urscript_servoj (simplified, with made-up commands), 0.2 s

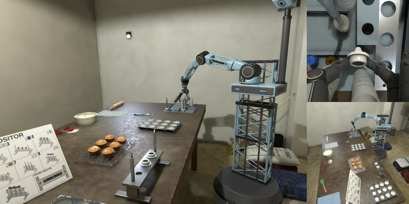R joints 89 70 -23 62 38 63 -55, -41 -820 68, 21 9 -97, 41 -91 1, 34, tips 0 -29 175, 30 107 171, 0 28 178, -30 106 171. Torso joints 718. Base. Camera 1840 712 566, -66 -73 -20, -74 67 -3
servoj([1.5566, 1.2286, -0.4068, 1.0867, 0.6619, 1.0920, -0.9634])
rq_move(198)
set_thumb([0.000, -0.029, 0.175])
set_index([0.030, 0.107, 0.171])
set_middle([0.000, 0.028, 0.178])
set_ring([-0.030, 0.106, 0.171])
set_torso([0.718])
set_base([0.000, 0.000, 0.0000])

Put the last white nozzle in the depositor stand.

servoj([1.5174, 1.1607, -0.4218, 1.1444, 0.6323, 1.0798, -0.9700])
rq_move(223)
set_thumb([0.000, -0.020, 0.172])
set_index([0.030, 0.108, 0.170])
set_middle([0.000, 0.010, 0.172])
set_ring([-0.030, 0.104, 0.172])
set_base([0.000, 0.000, -0.0005])
